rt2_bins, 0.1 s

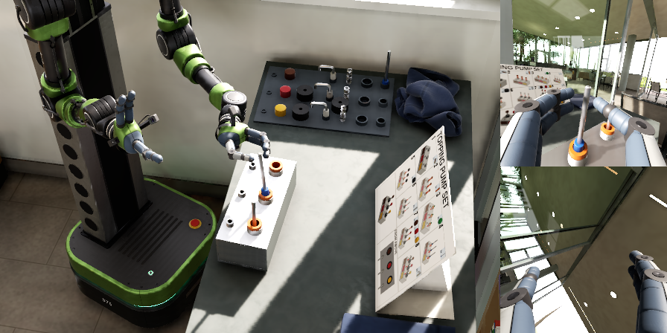R 491 -375 508, 68 -24 69, -65 24 72, 126, tips 0 -75 146, 12 74 147, -12 74 147. L 592 -86 239, 91 -38 14, -39 -92 2, 28, tips 0 23 145, 12 -22 146, -12 -21 146. Base. Camera 1338 -1191 1551, -40 58 -71, 84 55 -3

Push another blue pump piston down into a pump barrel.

0 128 128 128 128 128 128 0 128 128 128 128 128 128 128 128 128 128 127 129 128 128 128 209 128 125 128 128 130 128 128 131 128 128 128 128
